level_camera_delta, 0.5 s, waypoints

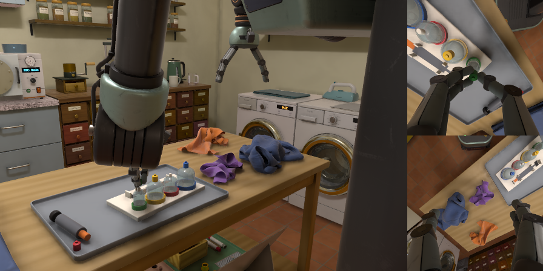R 120 88 987, 0 100 0, -99 0 -17, 126, tips 0 -75 146, 12 74 147, -12 74 147. L -161 330 757, 0 100 0, -3 0 -100, 5, tips 0 12 145, 12 -11 146, -12 -10 146. Base. Camera 429, 0 27 96, 100 -2 0

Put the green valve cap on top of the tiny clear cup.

R500500500t500500500i500500500m500500500 L499511502500500500495t500494497i500505498m500505498 B500500500
